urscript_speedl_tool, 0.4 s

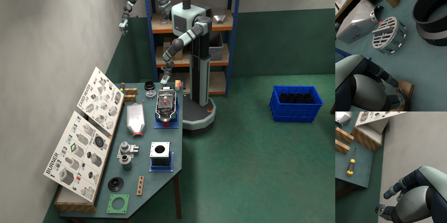R -421 901 1955, -1 100 0, -54 0 -84, 5, tips 13 26 104, 13 52 106, 5 37 62, -8 34 55. L -119 1259 1644, 1 100 0, 55 0 84, 7, tips 13 -25 104, 13 -53 105, 5 -37 62, -9 -34 55. Base. Camera 2060, -5 68 73, 100 7 0

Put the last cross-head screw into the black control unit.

speedl(in_tool([0.000, 0.000, 0.000, 0.00, 0.00, 0.00]), a=5) # right
rq_move(239) # right
set_thumb([0.000, 0.000, 0.000]) # right
set_index([0.000, 0.000, 0.000]) # right
set_middle([0.000, 0.000, 0.000]) # right
set_ring([0.000, 0.000, 0.000]) # right
speedl(in_tool([0.004, 0.002, 0.000, 0.00, 0.01, 0.01]), a=5) # left
rq_move(234) # left
set_thumb([0.000, 0.000, 0.000]) # left
set_index([0.000, 0.000, 0.000]) # left
set_middle([0.000, 0.000, 0.000]) # left
set_ring([0.000, 0.000, 0.000]) # left
set_base([0.000, 0.000, 0.000])
